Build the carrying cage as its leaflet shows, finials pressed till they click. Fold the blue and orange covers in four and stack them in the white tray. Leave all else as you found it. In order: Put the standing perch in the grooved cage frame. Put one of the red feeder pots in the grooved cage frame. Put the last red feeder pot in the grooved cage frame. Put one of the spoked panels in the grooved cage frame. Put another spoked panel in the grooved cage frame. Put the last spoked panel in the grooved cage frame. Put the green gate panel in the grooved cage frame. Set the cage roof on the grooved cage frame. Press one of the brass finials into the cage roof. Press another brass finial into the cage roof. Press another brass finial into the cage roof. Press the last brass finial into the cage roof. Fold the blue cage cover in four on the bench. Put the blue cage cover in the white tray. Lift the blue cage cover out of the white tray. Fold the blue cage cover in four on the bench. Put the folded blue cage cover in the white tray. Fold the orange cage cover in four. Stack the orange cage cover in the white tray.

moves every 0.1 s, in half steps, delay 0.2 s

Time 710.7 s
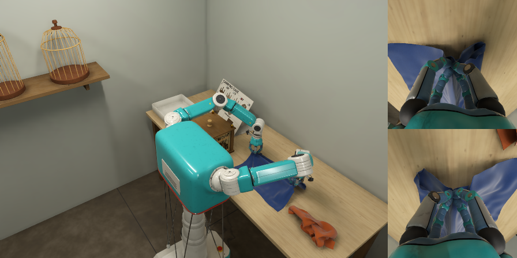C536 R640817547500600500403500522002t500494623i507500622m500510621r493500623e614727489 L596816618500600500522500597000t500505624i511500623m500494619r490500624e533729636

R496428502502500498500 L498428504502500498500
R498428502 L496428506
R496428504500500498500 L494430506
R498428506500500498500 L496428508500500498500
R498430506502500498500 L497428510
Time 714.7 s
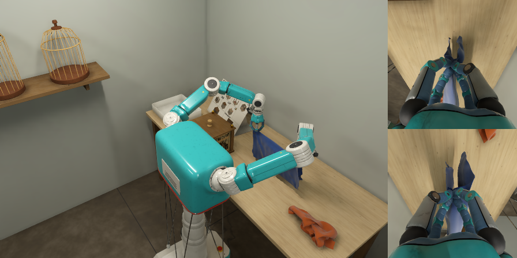C536 R640779550504600503403503523002t500494623i507500622m500510621r493500623e608707484 L595777622504600502522497597000t500505624i511500623m500494619r490500624e523708639

hold
hold
hold
R498500498 L496500498
R496504498 L494504498
R494512496 L492512497502500498500
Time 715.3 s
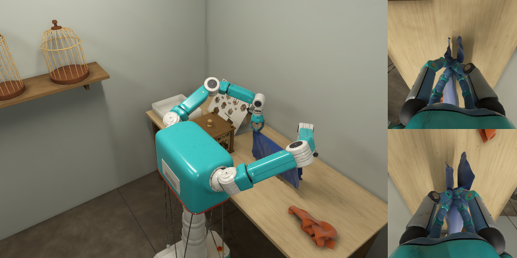C536 R640779550504600503403503523002t500494623i507500622m500510621r493500623e608707484 L595777622504600502522497597000t500505624i511500623m500494619r490500624e523708639

R492520494500500498500 L490520495
R489528491500500496500 L489528491502500498500
R485534491502500496500 L485534491502500496500
R481540489502500494500 L481540489502500494500
R479542487503500492500 L477542487504500492500
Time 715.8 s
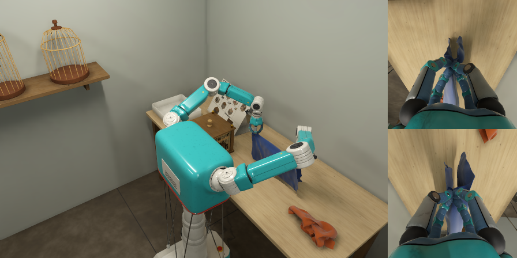C536 R638784549506600503403505523002t500494623i507500622m500510621r493500623e609708482 L593783621505600504522495597000t500505624i511500623m500494619r490500624e523708640

R477542485505500490500 L475544484507500490500e496488496
R475542482507500488500 L475542482509500489500e499486492
R473542482509500487500 L473540482509500489500e501488490
R473540482509500487500 L471540482507500486500e501490490
R471540480507500488500 L471540482507500486500
